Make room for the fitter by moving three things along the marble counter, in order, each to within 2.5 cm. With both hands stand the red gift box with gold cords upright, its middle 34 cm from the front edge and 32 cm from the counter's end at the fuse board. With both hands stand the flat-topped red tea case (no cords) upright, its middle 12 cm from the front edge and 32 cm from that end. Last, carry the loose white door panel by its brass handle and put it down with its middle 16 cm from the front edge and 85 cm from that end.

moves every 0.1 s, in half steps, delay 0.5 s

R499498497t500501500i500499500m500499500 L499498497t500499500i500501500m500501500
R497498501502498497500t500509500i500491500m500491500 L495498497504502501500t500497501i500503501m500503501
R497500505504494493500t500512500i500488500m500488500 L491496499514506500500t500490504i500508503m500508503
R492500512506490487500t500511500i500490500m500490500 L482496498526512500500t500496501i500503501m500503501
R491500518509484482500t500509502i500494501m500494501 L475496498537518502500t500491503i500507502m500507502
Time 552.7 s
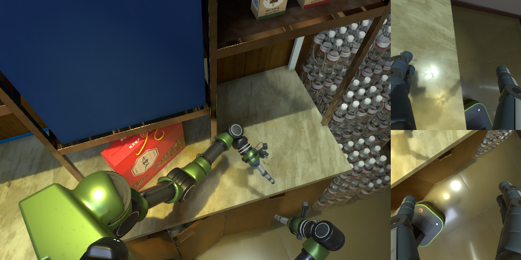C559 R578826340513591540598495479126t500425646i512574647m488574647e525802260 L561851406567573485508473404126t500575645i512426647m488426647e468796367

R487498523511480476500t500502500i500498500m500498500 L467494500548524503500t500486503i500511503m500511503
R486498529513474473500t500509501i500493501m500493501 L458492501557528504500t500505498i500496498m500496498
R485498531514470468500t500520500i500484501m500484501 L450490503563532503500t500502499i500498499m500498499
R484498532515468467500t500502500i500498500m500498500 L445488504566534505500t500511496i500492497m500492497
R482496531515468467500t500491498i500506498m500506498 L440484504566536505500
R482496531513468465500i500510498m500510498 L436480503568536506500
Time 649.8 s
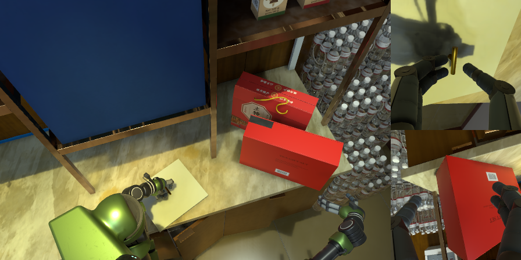C559 R629855370479562575402487483112t500435645i512564647m488564647e553810275 L446879393528594520575466556023t500520645i512480646m488481646e438851290

Lt500496500i500505500m500504500
Lm500504500
Lt500496500i500505500m500504500
Lt500496500i500505500m500504500
Lt500496500i500505500m500504500
Lt500496500m500504500
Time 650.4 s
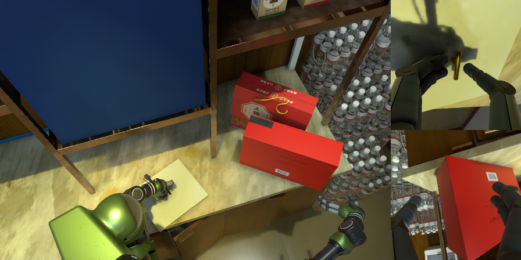C559 R629855370479562575402487483112t500435645i512564647m488564647e553810275 L446882393528594520575466556022t500520645i512481646m488481646e439851290

Lt500499500i500501500m500501500
Lt500496498i500502499m500502499
Lt500493497i500504498m500503498
Lt500493497i500505498
Lt500493497i500506498m500504499
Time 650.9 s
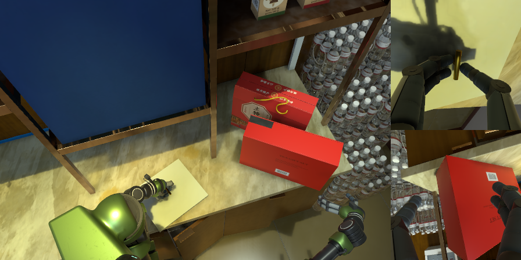C559 R629855370479562575402487483112t500435645i512564647m488564647e553810275 L446882393528594520575466556010t500514645i512488647m488487646e439851290

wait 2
L508498503t500494498
L516498508
L523498515
L528500519
L530500520
L530500520
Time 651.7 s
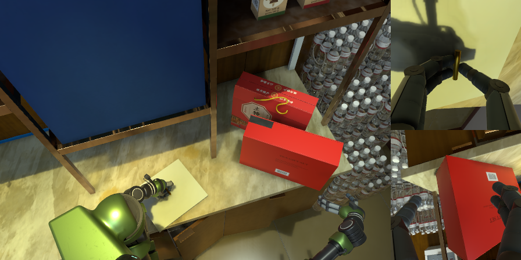C559 R629855370479562575402487483112t500435645i512564647m488564647e553810275 L446882393528594520575466556005t500512644i512490646m488490646e439851290

L530500517
L528498516
L518498512
Li500507497m500505498
hold
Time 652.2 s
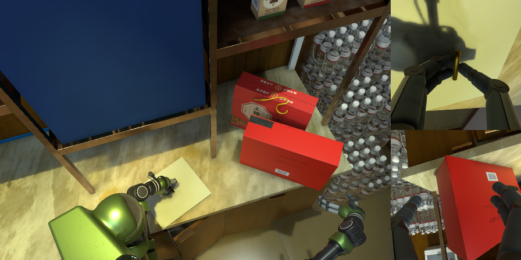C559 R629855370479562575402487483112t500435645i512564647m488564647e553810275 L452882397527594520576466556005t500511644i512490646m488489646e434852291

hold
hold
Lt500496498i500505498m500504498
Lt500499500i500502500m500501500
Lt500501500i500499500m500499500
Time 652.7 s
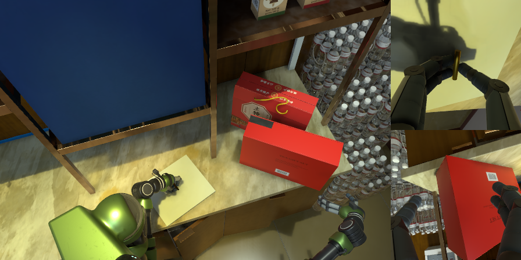C559 R629855370479562575402487483112t500435645i512564647m488564647e553810275 L456882399528594520576466556005t500512644i512490646m488489646e432853293

Lt500502500i500498500m500498500
L499500497t500503500i500496500m500496500
Lt500504500i500495500m500495500
Lt500507500i500492500m500493500
Li500493500m500494500
Lm500495501
Lt500502501
L498496499t500505501i500495500m500495501
L499486502t500513500i500487500m500487500
L498470503t500519500i500481500m500481500
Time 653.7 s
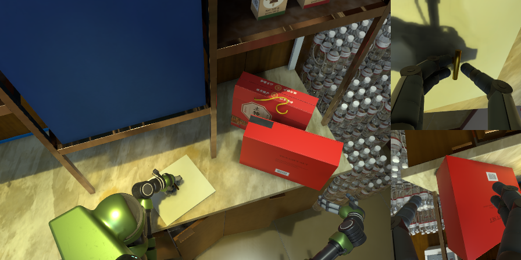C559 R629855370479562575402487483112t500435645i512564647m488564647e553810275 L456882399528594520575466556018t500519645i512483646m488483646e432853293

L501450506i500484500
L502434508
L502420511
L502412511m500498500
L502408511t500501500
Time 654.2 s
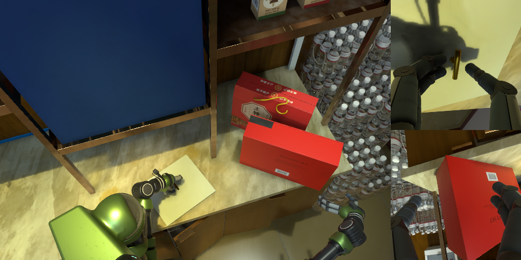C559 R629855370479562575402487483112t500435645i512564647m488564647e553810275 L456881399528594520576466556033t500526646i512475647m488476647e432853293

L502410511
L503418509
L502428508
L501442506
L499456504
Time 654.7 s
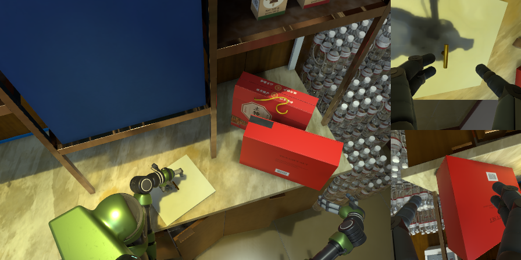C559 R629855370479562575402487483112t500435645i512564647m488564647e553810275 L456868401528594521576466556063t500541646i512460647m488460647e431854300

L499474502
L500486500
hold
hold
hold
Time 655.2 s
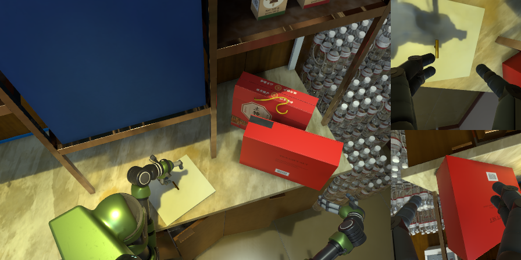C559 R629855370479562575402487483112t500435645i512564647m488564647e553810275 L457852403528594521575466556064t500541646i512460647m488460647e430856312

hold
hold
hold
hold
hold
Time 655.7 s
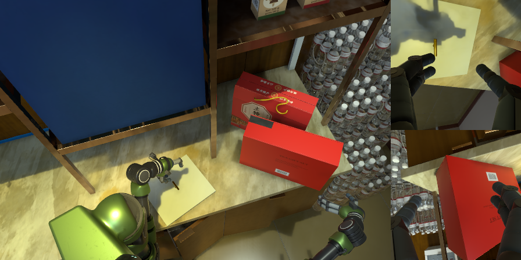C559 R629855370479562575402487483112t500435645i512564647m488564647e553810275 L457849404528594520575466556064t500541646i512460647m488460647e430857315

hold
hold
hold
hold
hold
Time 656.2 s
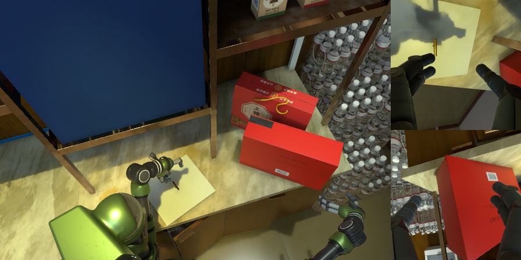C559 R629855370479562575402487483112t500435645i512564647m488564647e553810275 L457849404528594520575466556064t500541646i512460647m488460647e430857315

hold
hold
hold
hold
hold
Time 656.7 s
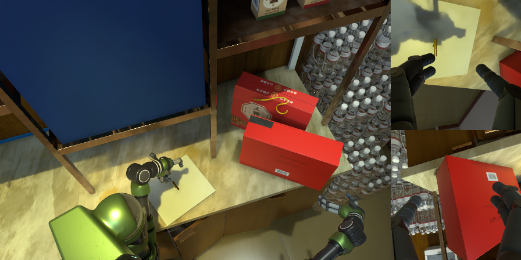C559 R629855370479562575402487483112t500435645i512564647m488564647e553810275 L457849404528594520575466556064t500541646i512460647m488460647e430857315

done
